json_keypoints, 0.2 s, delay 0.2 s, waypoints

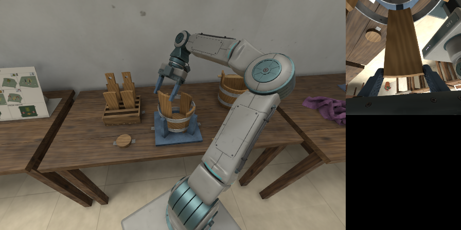R 439 -117 298, -23 60 -76, -94 -35 0, 74. Base. Camera -7 108 678, 60 -36 -71, -52 -85 0
{"arm": {"points": [465.9, -189.4, 389.9, 482.4, -100.4, 298.2, 394.8, -133.5, 298.1]}, "base": [0.0, 0.0, 0.000]}

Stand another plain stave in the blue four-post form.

{"arm": {"points": [466.2, -191.7, 301.4, 477.0, -106.8, 208.3, 402.3, -134.6, 208.4]}}
